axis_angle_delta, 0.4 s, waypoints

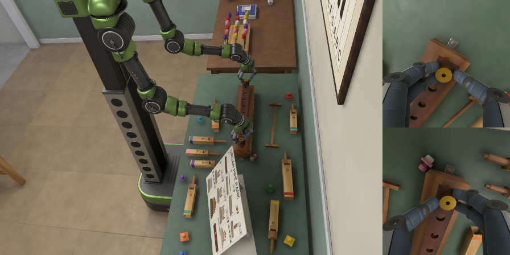R 534 -182 126, -3 -1 -100, -93 -38 3, 22, tips 0 -20 144, 12 19 145, -12 19 146. L 534 276 125, -4 -2 -100, 91 42 -5, 22, tips 0 20 144, 12 -20 145, -12 -19 146. Base. Camera 634 -1222 1481, -21 62 -76, 98 16 -14

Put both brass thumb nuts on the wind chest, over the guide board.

right position: 0.0 0.1 0.2; rotation: 0.00 0.00 1.00 12.9; gripper: 2.4; thumb: 0.0 -0.1 0.1; index: 0.0 0.3 0.0; middle: 0.0 0.2 0.0
left position: -0.1 0.0 0.1; rotation: 0.02 0.00 1.00 12.4; gripper: 2.2; thumb: 0.0 0.0 0.0; index: 0.0 0.0 0.0; middle: 0.0 0.1 0.0
base: 0.0 0.0 0.0
